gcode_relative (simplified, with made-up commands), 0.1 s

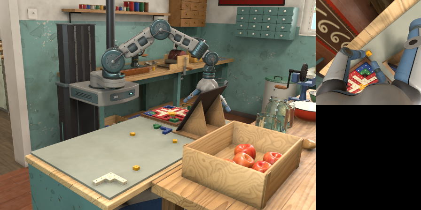R 544 277 58, -1 0 -100, 8 -100 0, 28, tips 0 -23 157, 124 0 138, 0 23 158, -124 0 138. Base. Camera 1306 -1052 507, -61 74 -28, 77 64 3

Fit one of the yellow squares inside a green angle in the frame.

G91 G1 X0.2 Y0.5 Z0.5 A0.0 B0.0 C0.0 S28.0
